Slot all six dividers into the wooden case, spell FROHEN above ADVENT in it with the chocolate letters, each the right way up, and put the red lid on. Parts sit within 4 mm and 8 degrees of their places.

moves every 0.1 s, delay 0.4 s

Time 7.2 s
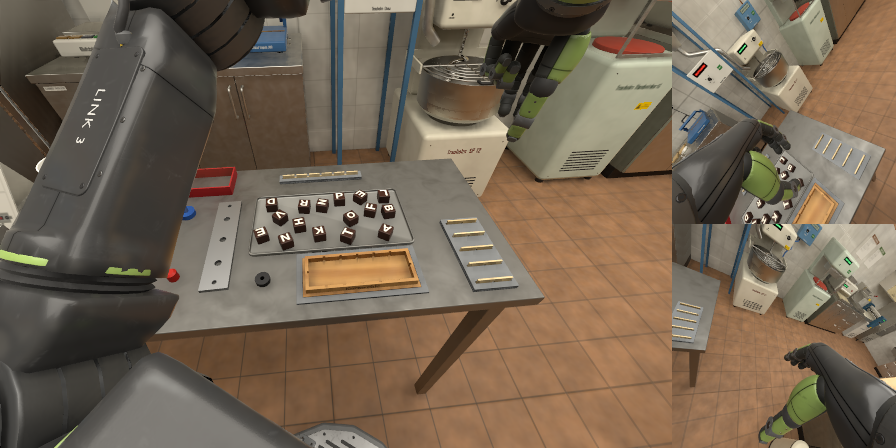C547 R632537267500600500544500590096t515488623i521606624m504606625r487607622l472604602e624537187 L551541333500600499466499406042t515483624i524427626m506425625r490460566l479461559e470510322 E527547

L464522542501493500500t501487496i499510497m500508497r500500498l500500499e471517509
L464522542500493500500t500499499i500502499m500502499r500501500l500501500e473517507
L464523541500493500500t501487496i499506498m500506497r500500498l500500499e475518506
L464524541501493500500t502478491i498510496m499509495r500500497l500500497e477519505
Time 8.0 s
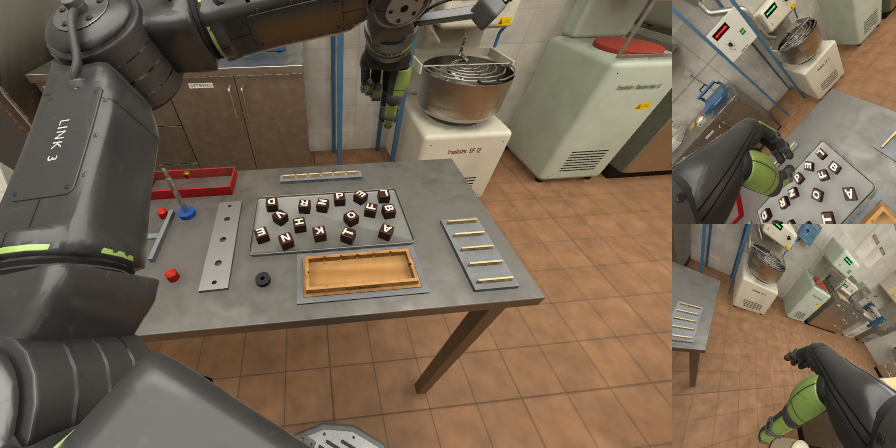C547 R632537266500600500544500590096t515488623i521606624m504606625r487607622l472604602e625537187 L520560371500600499487499401002t516461621i523445623m506442623r490460565l479461558e444524331 E527547

L469535536501493500500i500497501r500500501l500500501
L471537534500494500500
L472541532500495500500
L475544529501495500500e497518502
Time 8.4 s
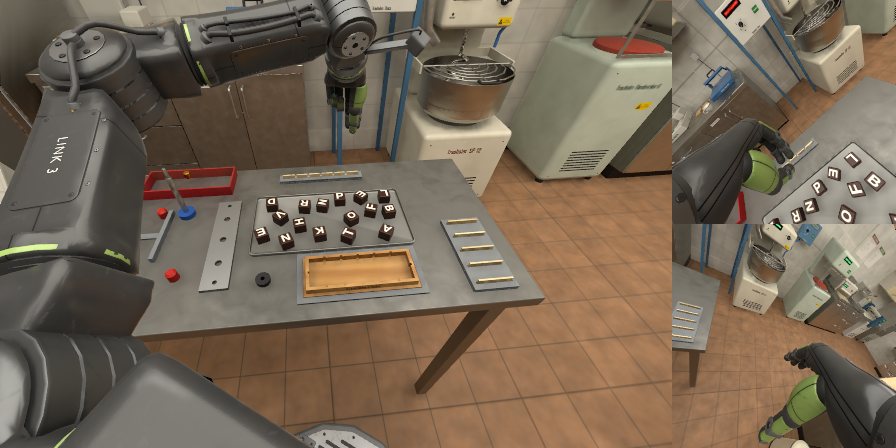C547 R632537266500600500544500590096t515488623i521606624m504606625r487607622l472604602e625537187 L505573388500600499497499400010t515465623i524441625m506440625r490460565l478461558e435531332 E527547

L480544522501496499500
L486541515501497499500
L492534508
L497525503
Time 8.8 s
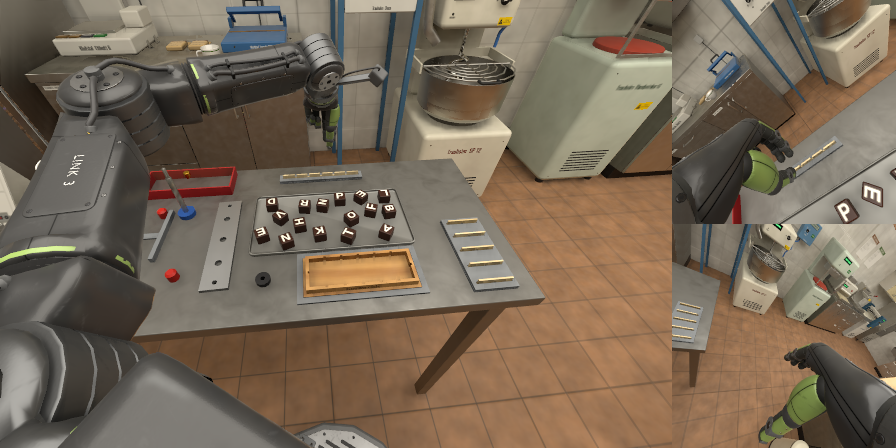C547 R632537266500600500544500590096t515488623i521606624m504606625r487607622l472604602e625537187 L493591403500600499506499400014t515467624i524439626m506439625r490460566l478461559e432541334 E527547

R499499499 L499515500
L499508499
hold
hold
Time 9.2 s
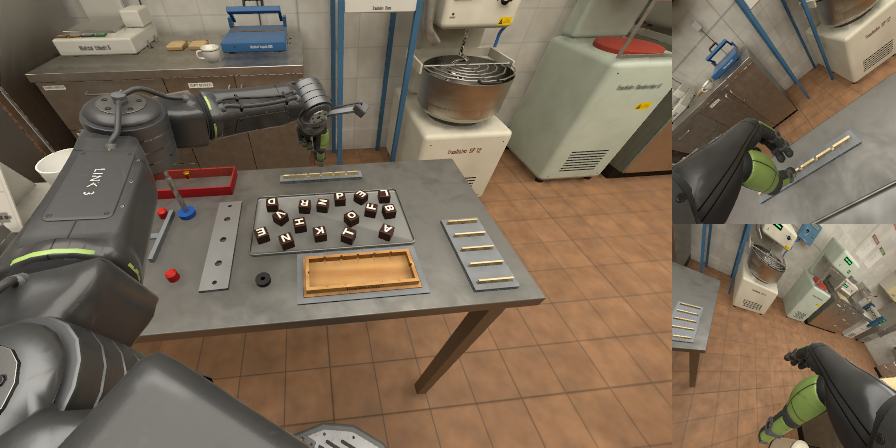C547 R632537266500600500544500590096t515488623i521606624m504606625r487607622l472604602e625537186 L488608409500600500510500400014t515467624i524439626m506439625r490460566l478461559e432548334 E527547

hold
hold
hold
L499498499
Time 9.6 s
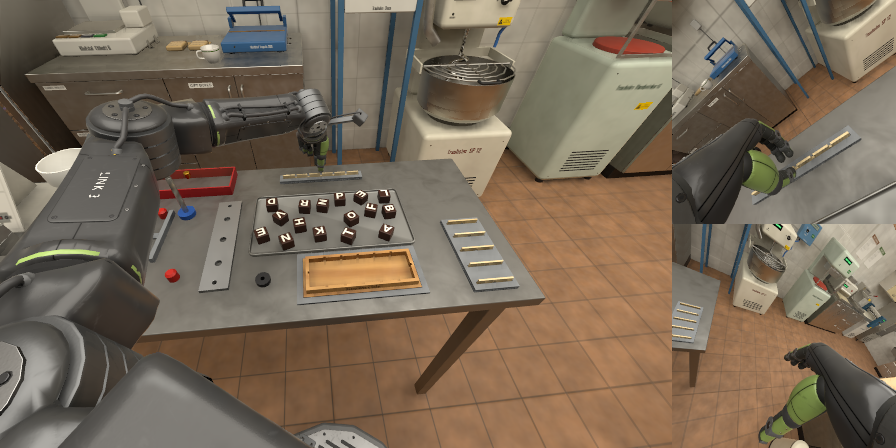C547 R632537266500600500544500590096t515488623i521606624m504606625r487607622l472604602e625537186 L488611409500600500510500400014t515467624i524439626m506439625r490460566l478461559e432551335 E527547

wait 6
L499502500
L499506500
L499510500
L499512500
L499511500
L499508499
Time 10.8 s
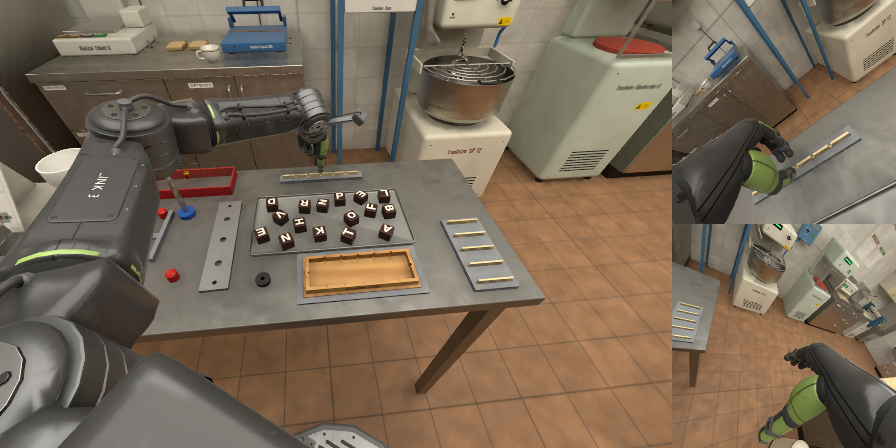C547 R632537266500600500544500590096t515488623i521606624m504606625r487607622l472604602e625537187 L488611409500600500510500400014t515467624i524439626m506439625r490460566l478461559e432551335 E527547

L499505499
L499502499
hold
hold
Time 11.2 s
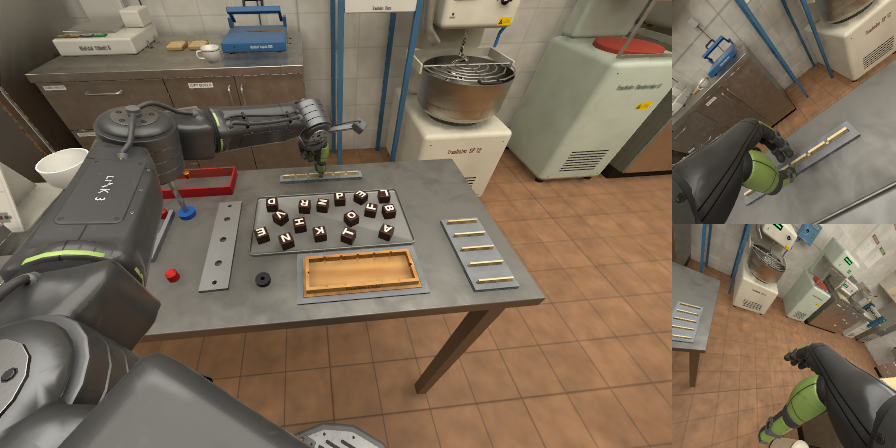C547 R632537266500600500544500590096t515488623i521606624m504606625r487607622l472604602e625537186 L488616410500600500510500400014t515467624i524439626m506439625r490460566l478461559e433553335 E527547

Lt500495500i500505500m500505500
hold
Lt500495500i500506500m500505500
Lt500495500i500507500m500505500
Lt500494500i500506500m500505500
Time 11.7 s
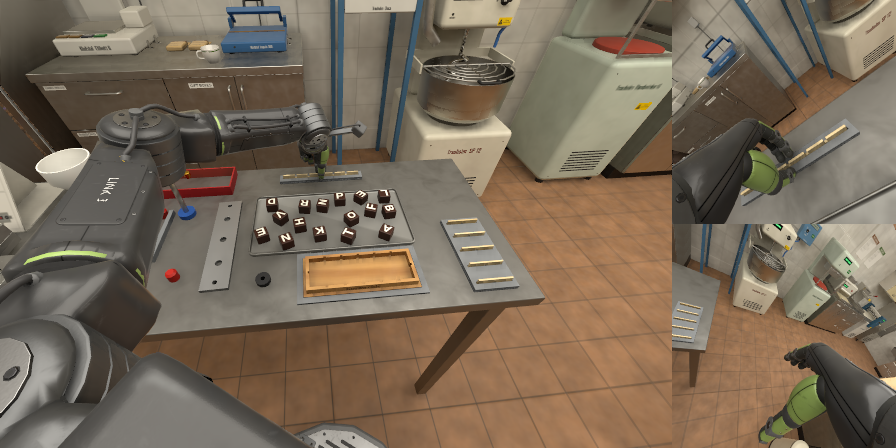C547 R632537266500600500544500590096t515488623i521606624m504606625r487607622l472604602e625537187 L488618410500600501510501400013t515467624i524439625m506439625r490460566l478461559e433554335 E527547

Lt500494499m500505500
Lt500494498i499504498m500501499
Lt501490496i498505497m500503497r500499498l501500498
Lt502486495i498506497m499504497r500500497
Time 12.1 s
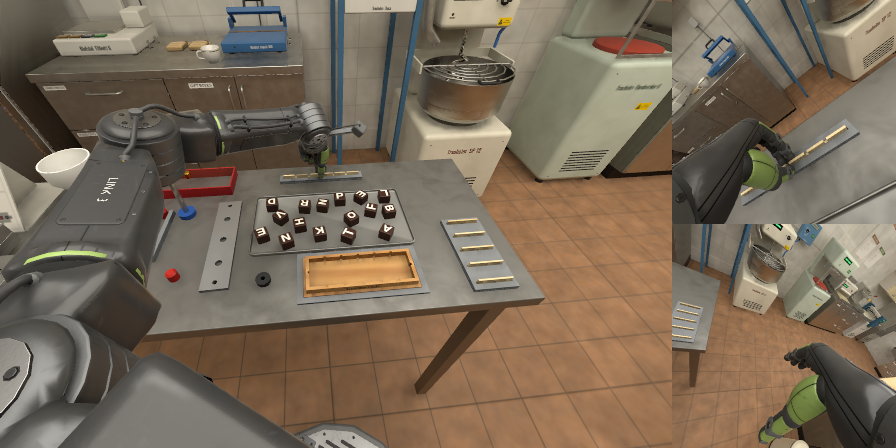C547 R632537266500600500544500590096t515488623i521606624m504606625r487607622l472604602e625537187 L488617410500600501510501400003t515463625i524445626m506445625r490460566l478461559e433554335 E527547

L499499499r500500497l501499497
L499495499i499507498r500500497
L500486496m500505498r500500497l501500498e498490499
L501478490t501488496r500500497l500500498
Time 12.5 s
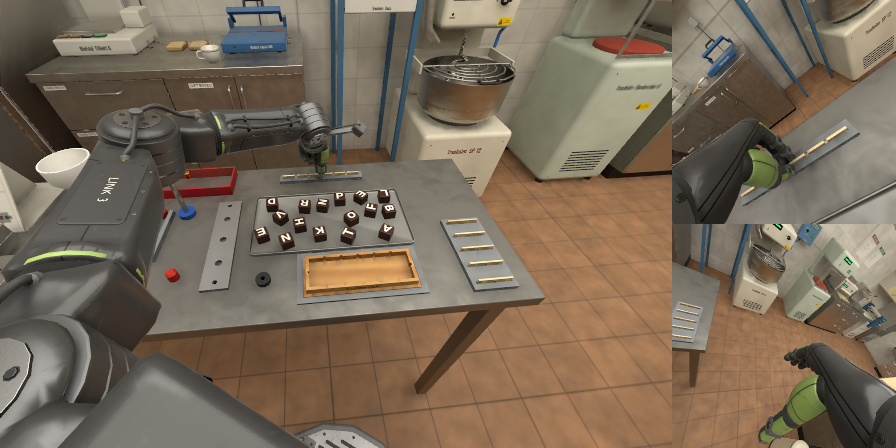C547 R632537266500600500544500590096t515488623i521606624m504606625r487607622l472604602e625537187 L488617410500600500510500400001t515463625i524447626m506447625r490460565l478461559e433554335 E527547

L505476476
L510478462r500500497l500500498
L513482450
L515486443r500499498l500499498
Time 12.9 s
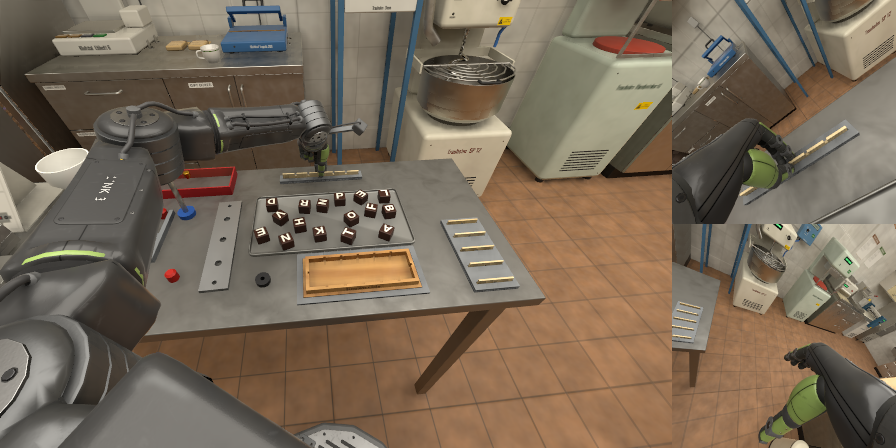C547 R632537266500600500544500590096t515488623i521606624m504606625r487607622l472604602e625537186 L488615409500600500510500400000t515461625i524447626m506447625r490460562l479460556e433552335 E527547

L516490439e497490498
L517493438
L517496437t502488496r499499499l500499499
L517499437
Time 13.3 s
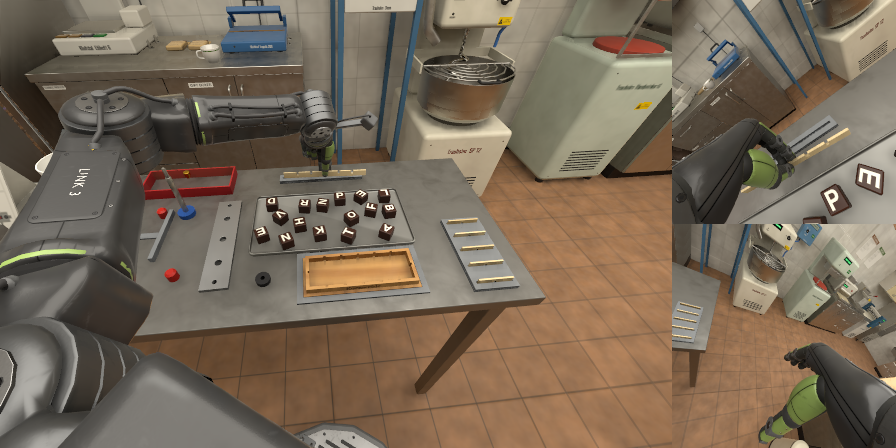C547 R632536266500600500544500590096t515488623i521606624m504606625r487607622l472604602e625537187 L492606394500600501510501400000t515461625i525447626m506446625r490460558l479460553e427547333 E527547

L517502437e520497506
L517504438r500499499e528496507
L516507443e534500507
L513511450e535504506
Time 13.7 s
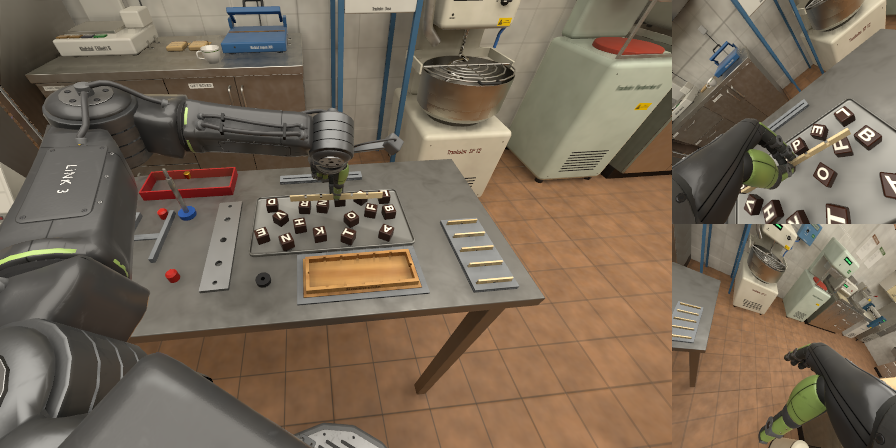C547 R632537266500600500544500590096t515488623i521606624m504606625r487607622l472604602e625537187 L500603368500600501510501400000t515461625i525447626m506446625r490459557l478459552e426545333 E527547

L509514462498499500500
L506514475
L502511487499500500500
L500506495
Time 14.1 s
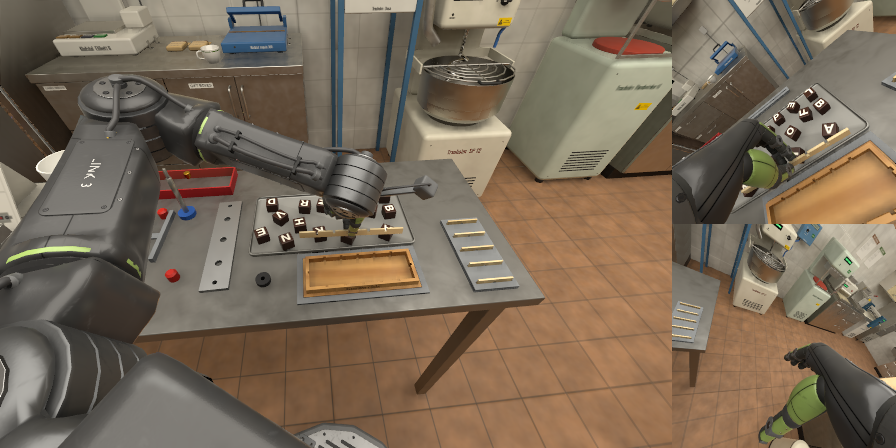C547 R632537266500600500544500590096t515488623i521606624m504606625r487607622l472604602e625537187 L507605342500600501510501400000t515461625i525447626m506446625r490458556l478458551e437543335 E527547

L499503499
hold
hold
hold
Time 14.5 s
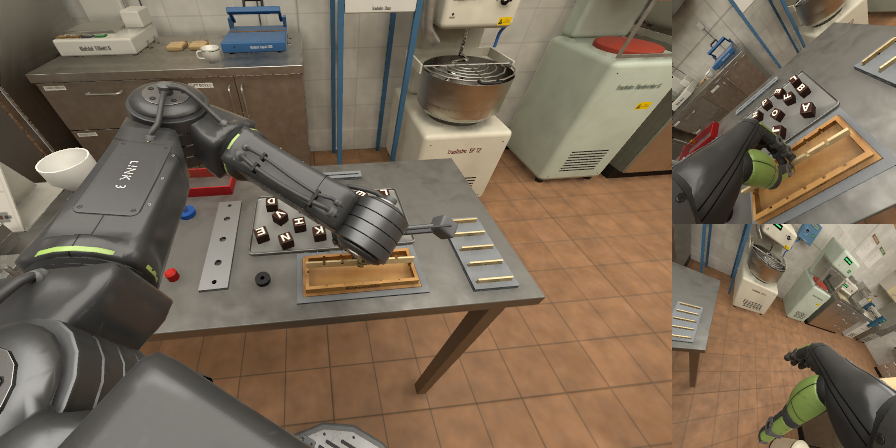C547 R632536267500600500544500590096t515488623i521606624m504606625r487607622l472604602e624537187 L511610330500600500511500401000t515461625i525447626m506446625r490458556l478458551e446546337 E527547

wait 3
L499499499
hold
L499499500500498502500e507496500
L499500502501496503500e511492500
L499502502501497502500t503488496i497508497r500499500
L499503501500499501500e506494499
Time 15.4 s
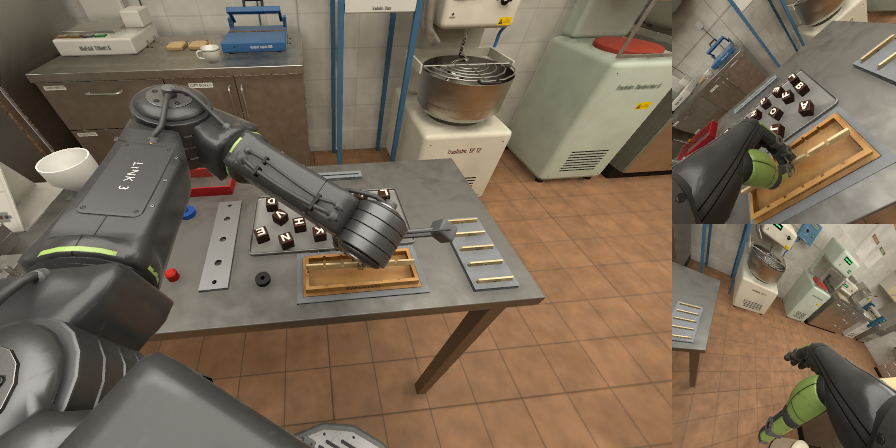C547 R632536267500600500544500590096t515488623i521606624m504606625r487607622l472604602e625537187 L511611330500600500510500401000t515461625i525447626m506446625r490458556l478458551e446547337 E527547

L498502501
L499500501
L498501501
L498502502
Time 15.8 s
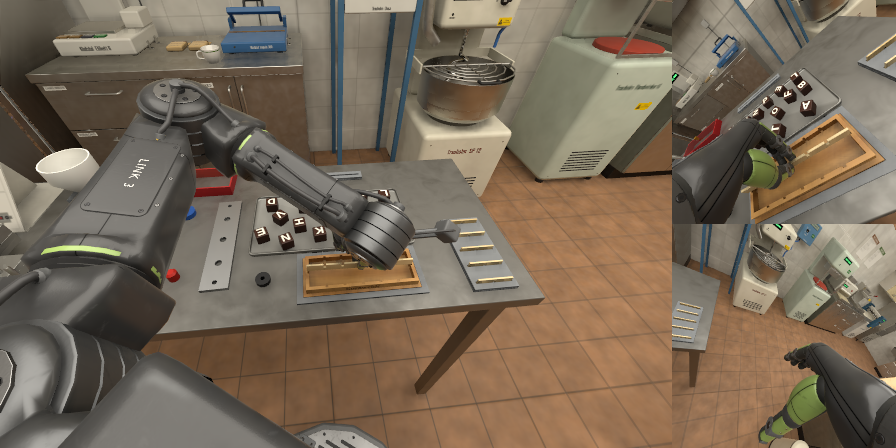C547 R632537267500600500544500590096t515488623i521606624m504606625r487607622l472604602e625537187 L511612331497600501514501401000t515461625i524447626m506446625r490458556l478458551e449545337 E527547

L499502501500500499500
L500501500500500498500
L500501499
L499501498
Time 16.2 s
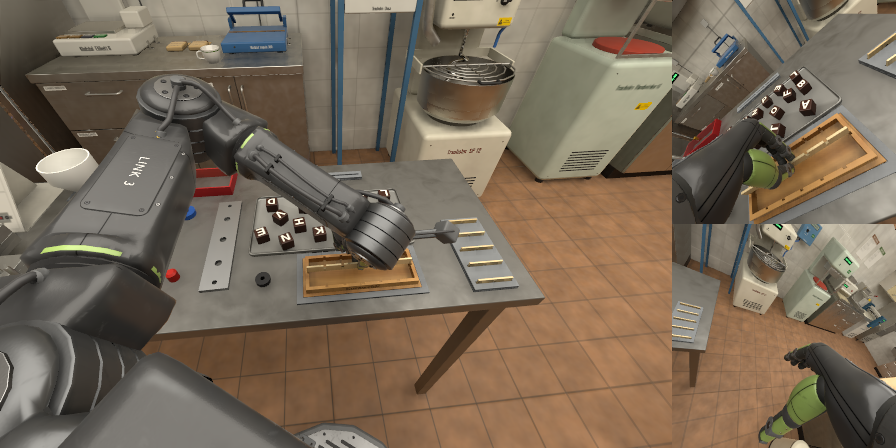C547 R632537267500600500544500590096t515488623i521606624m504606625r487607622l472604602e625537187 L511613331497600500514501401000t515461625i523447626m506447625r490457556l478458551e450544337 E527547

L499500497500500499500
L499500497
hold
L498500500
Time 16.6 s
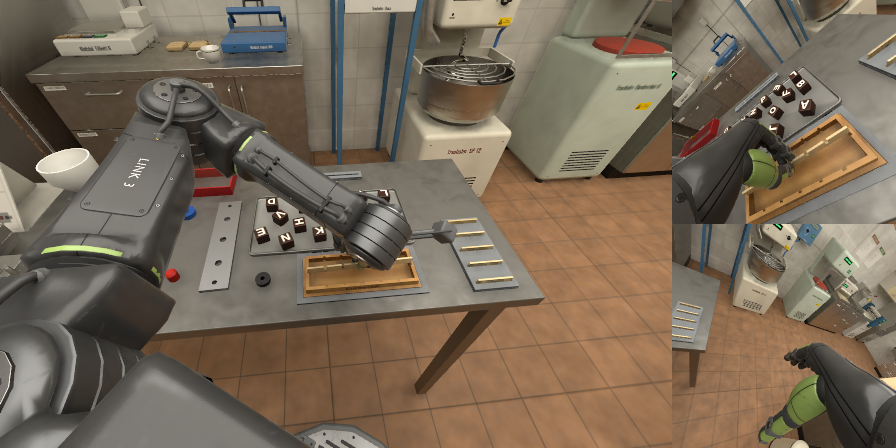C547 R632537267500600500544500590096t515488623i521606624m504606625r487607622l472604602e625537187 L511614332498600500514500401000t515461625i523447626m506447625r490457556l478458551e449545337 E527547

L498500500500500499500
L498501500
hold
hold
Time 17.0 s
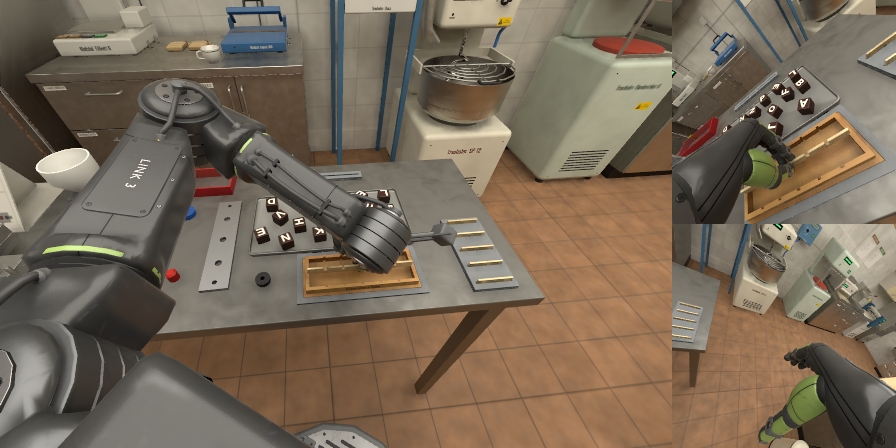C547 R632537267500600500544500590096t515488623i521606624m504606625r487607622l472604602e625537187 L511614331499600500514500401000t515461625i523447626m506447625r490457556l478458551e449546337 E527547

hold
hold
hold
hold
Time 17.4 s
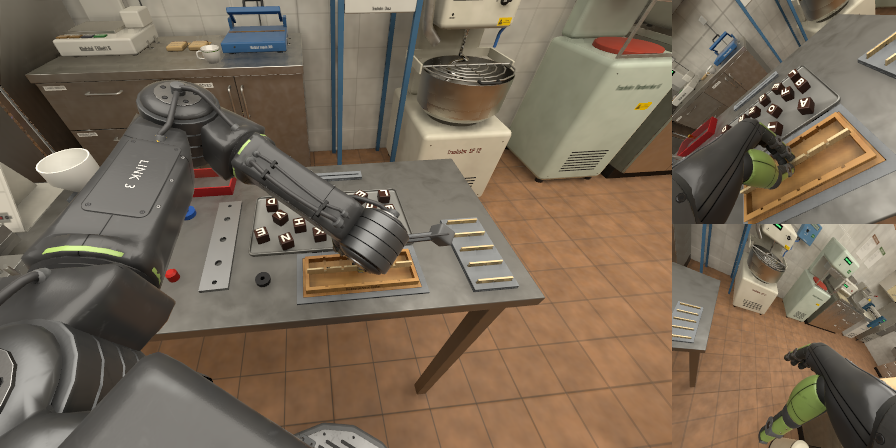C547 R632537267500600500544500590096t515488623i521606624m504606625r487607622l472604602e625537187 L511615331500600500514500401000t515461625i523447626m506447625r490457556l478458551e449546337 E527547

hold
L499502500
L499505500t502491497i499505498m500505498
L498504500t501497499i500502499m500502499
Lt500501500i500499500m500499500
Lt500503500i500497500m500496500
L499499499t500505500i500495500m500495500
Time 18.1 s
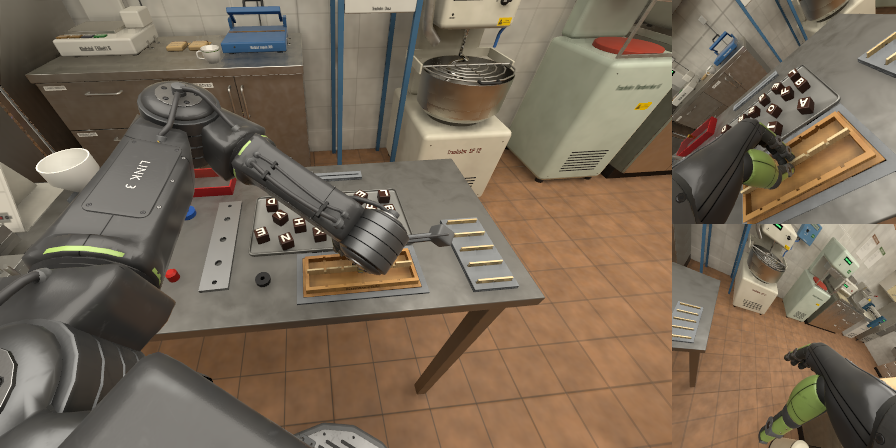C547 R632537267500600500544500590096t515488623i521606624m504606625r487607622l472604602e625537187 L511616331500600500514500401000t515461625i523447626m506447625r490457556l478458551e449546337 E527547

Lt500506500i499491500m500494500r500502503l501502502
Lt500503500i500494500r500503504l501503503
Lr500502506l500502505
hold
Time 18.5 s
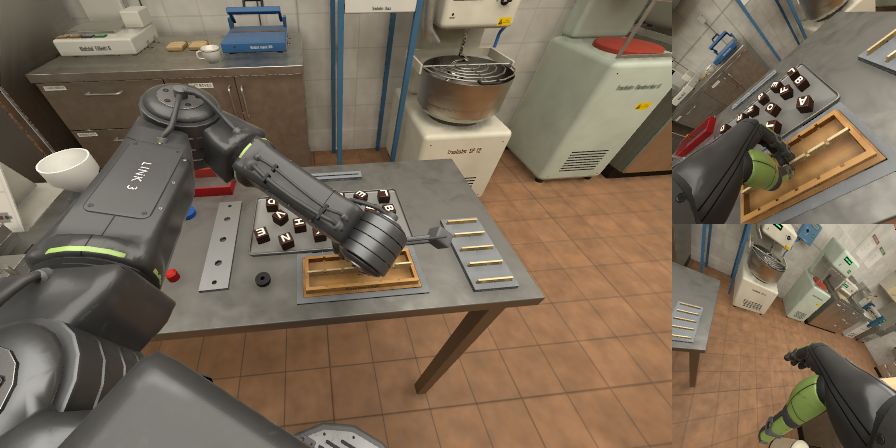C547 R632537267500600500544500590096t515488623i521606624m504606625r487607622l472604602e625537187 L511617331500600500514500401004t515464625i524445626m507444625r490457556l478458551e449547337 E527547

Lr500501503l500500503
Lr500500502
L499497500r500500502l501500502
L499493500r500500502
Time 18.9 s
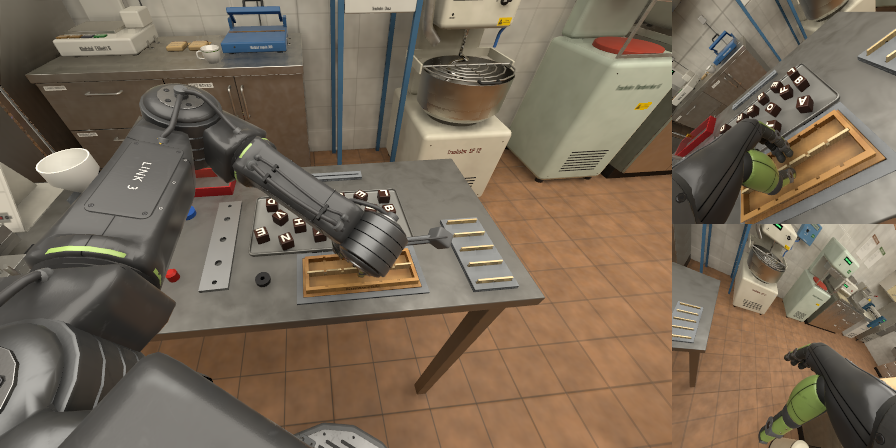C547 R632537267500600500544500590096t515488623i521606624m504606625r487607622l472604602e625537187 L511617331500600500514500401014t515468625i524438626m507439626r490460561l478461555e449547337 E527547

L501485499r500500502l500500502
L506479498l500500501
L519477497e520486498
L533478496501501500500e534485497
L548481495e546488495
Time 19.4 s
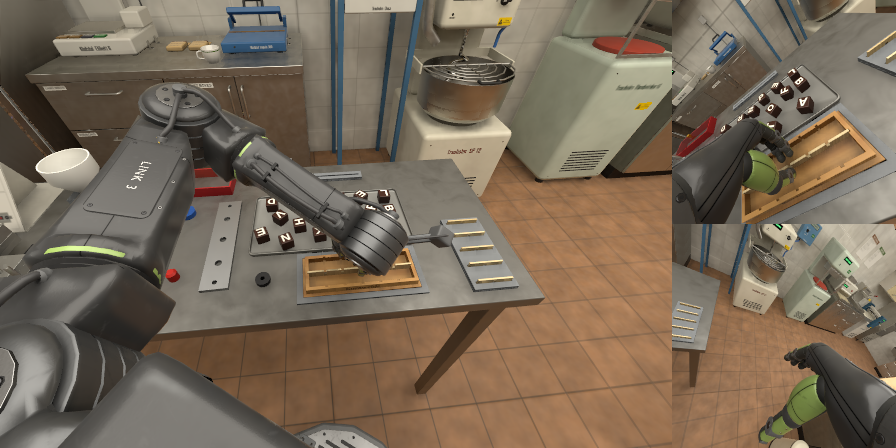C547 R632537267500600500544500590096t515488623i521606624m504606625r487607622l472604602e625537187 L511615331500600500514500401014t515468625i524438626m507439626r490460565l479461558e449546337 E527547

L557485494500501500500
L560490493
L560495492500501499500
L561499492e553504480
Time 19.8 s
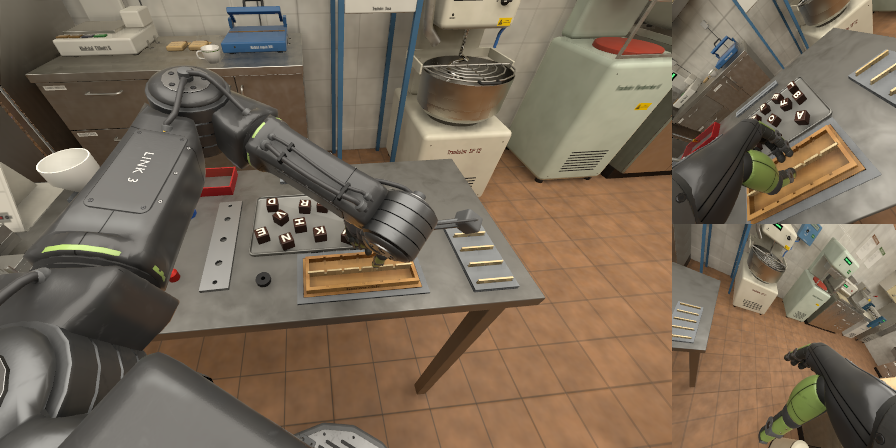C547 R632537266500600500544500590096t515488623i521606624m504606625r487607622l472604602e625537187 L520606330500600501514501401014t515468625i524438626m507439626r490460566l479461559e457541336 E527547

L560503493500501499500e552508476
L555507494500502499500e546522477
L548510494e539533478
L534514496e529528481
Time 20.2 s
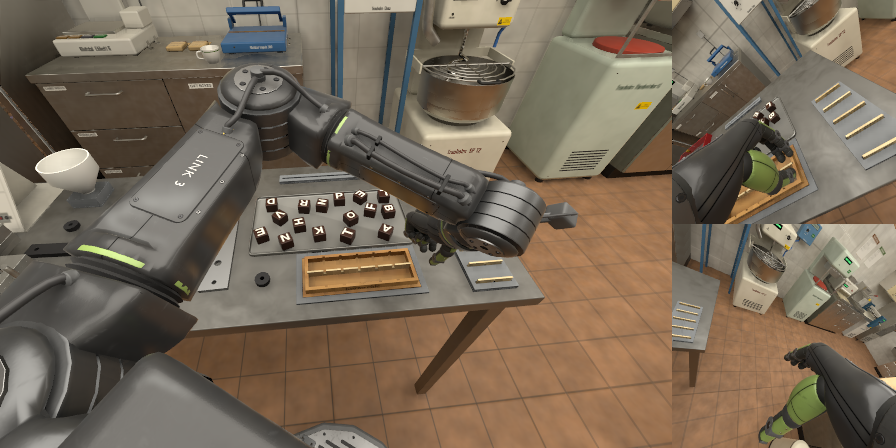C547 R632537267500600500544500590096t515488623i521606624m504606625r487607622l472604602e624537187 L546602327499600500512500401014t515468625i524438626m507439626r490460566l479461559e480540331 E527547

L521516498
L509511500
L502506500
L499502500
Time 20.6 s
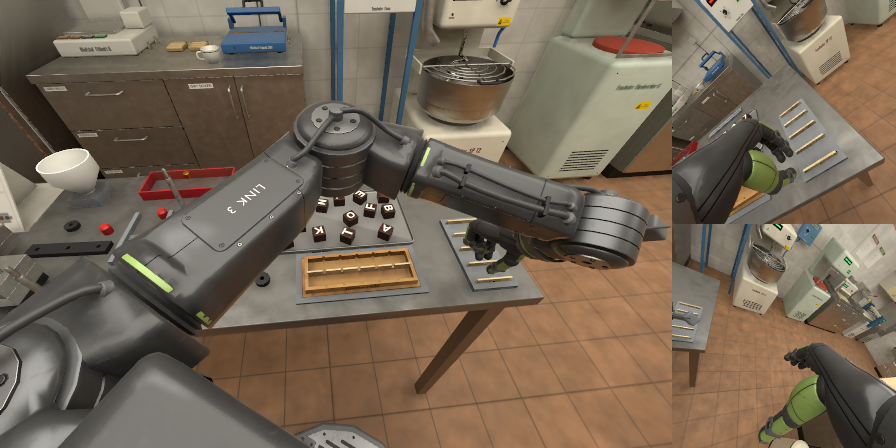C547 R632537267500600500544500590096t515488623i521606624m504606625r487607622l472604602e624537187 L570605325499600500511500401014t515468625i524438626m507439626r490460566l479461559e500548321 E527547

hold
hold
L498499500
hold
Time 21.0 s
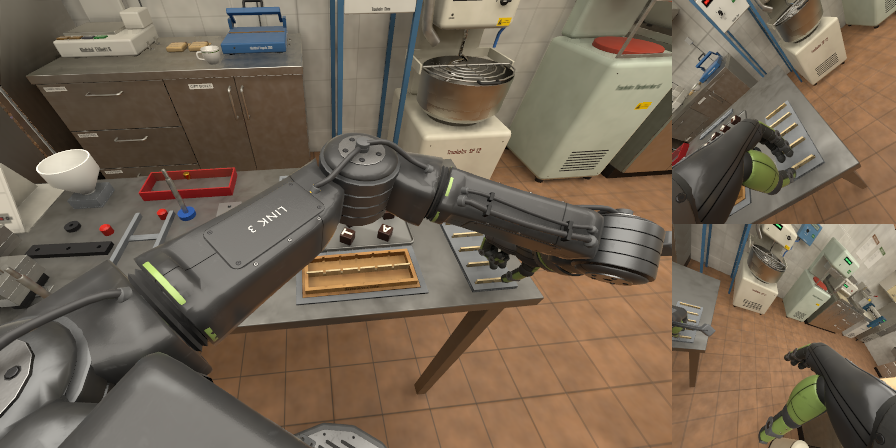C547 R631537267500600500544500590096t515488623i521606624m504606625r487607622l472604602e624537187 L576611324500600500511500401014t515468625i524438626m507439626r490460566l479461559e505554317 E527547

hold
hold
hold
hold
hold
L498499500
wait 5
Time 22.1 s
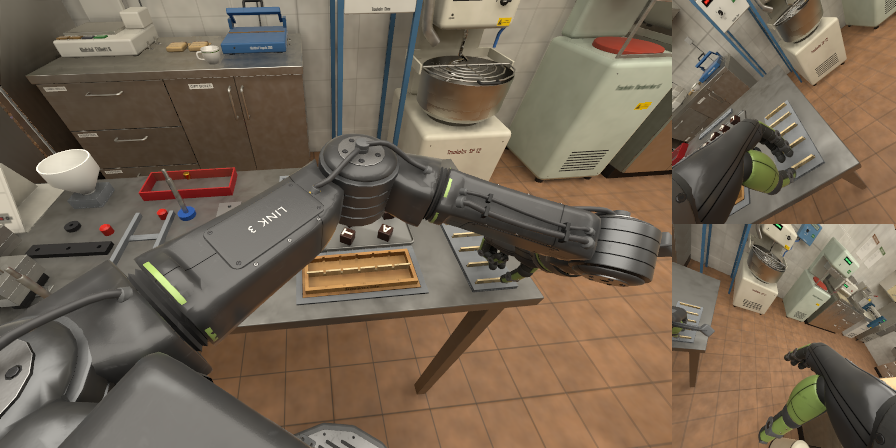C547 R632537267500600500544500590096t515488623i521606624m504606625r487607622l472604602e624537187 L576611325500600500511500401014t515468625i524438626m507439626r490460566l479461559e505554318 E527547

hold
L499502500
L499506500e503508498
L499510500e502517498
L499512500
L499510501
L499509500
L499505499
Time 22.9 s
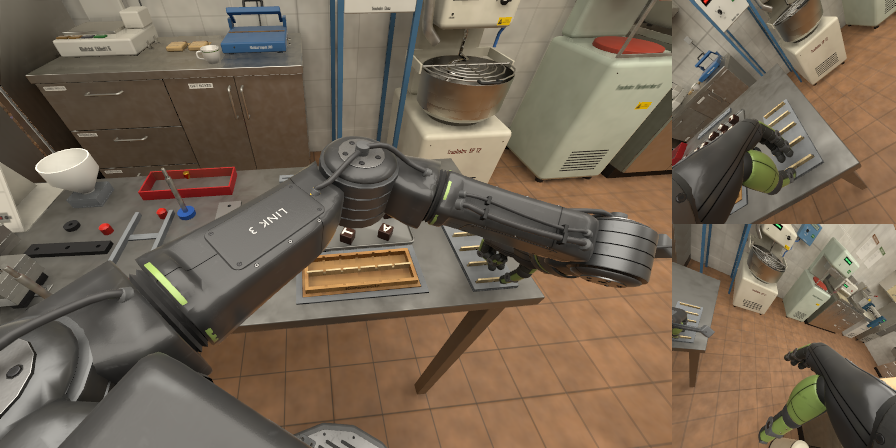C547 R632536267500600500544500590096t515488623i521606624m504606625r487607622l472604602e624537187 L576612325500600500511500401014t515468625i524438626m507439626r490460566l479461559e505554318 E527547

hold
hold
hold
Lt500494500i500506500m500505500
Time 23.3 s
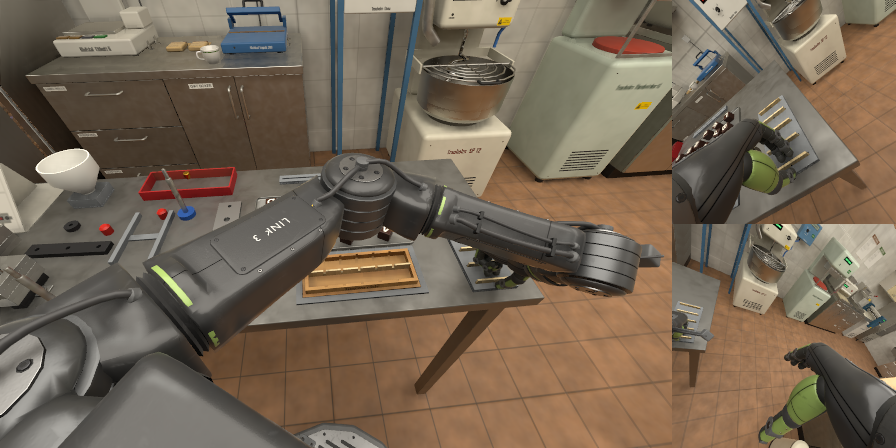C547 R632537267500600500544500590096t515488623i521606624m504606625r487607622l472604602e624537187 L577618325500600500511500401014t515468625i524439626m507439626r490460566l479461559e505560317 E527547

hold
L499501499t500494500i500507500m500506500
Lt500494499i500507499m500506499
Lm500503499
L498501500t501493498
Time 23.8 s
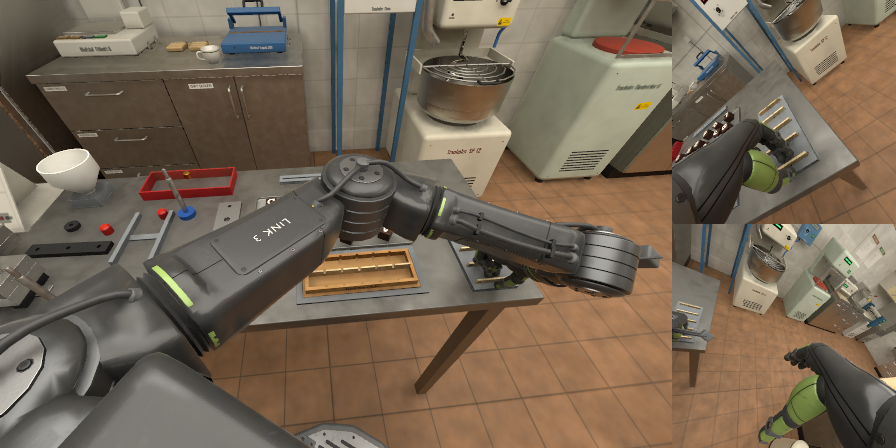C547 R632537267500600500544500590096t515488623i521606624m504606625r487607622l472604602e624537187 L577618325500600501511501401009t515465625i524441626m507442626r490460566l479461559e505560317 E527547

Lt501490497i498504498m499503498r500500498l500499498
L498499500r500500497l501500497
L498495500t501489497i499505498m500504499r500500497l501500497
L496488500500502500500r500500497l500500498
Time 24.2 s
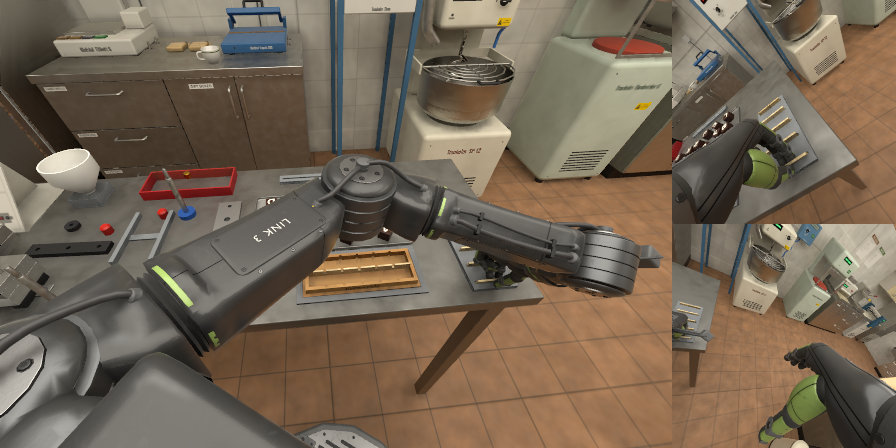C547 R632537267500600500544500590096t515488623i521606624m504606625r487607622l472604602e624537187 L577618325500600500511500401002t514463625i524446626m507446625r490460566l479461559e505560317 E527547

L492481500499504500500t501490497i499506498m500505498r500500497l500499498
L481479501499509500500
L470479501498515501500t501488496i498507498m499507496r500499497l501499498
Re500501500 L459482503497522501500e452485530
